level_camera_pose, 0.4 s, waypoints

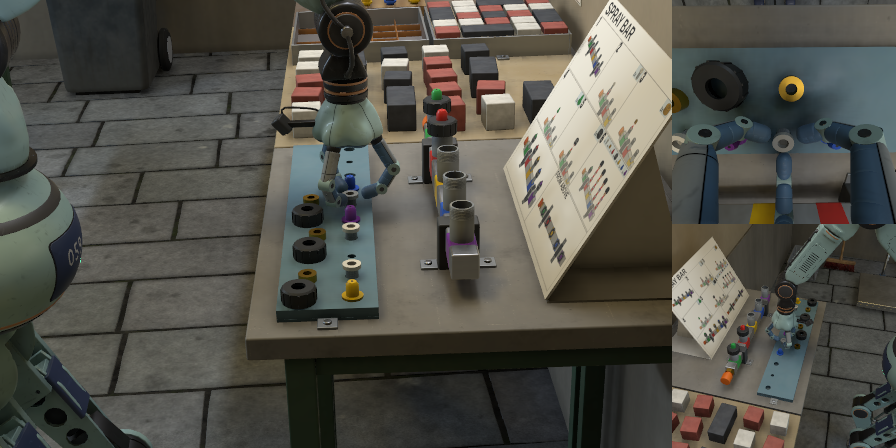R -6 622 1450, 0 100 1, 51 -1 86, 31, tips 0 -24 132, 20 12 132, -20 12 132. Base. Camera 647, -2 41 91, 100 4 0
R499655613500600501551499586031t500500500i500500500m500500500 B500500500

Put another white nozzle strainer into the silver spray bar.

R498656613500600501552499586032t500500501i501500501m499500501
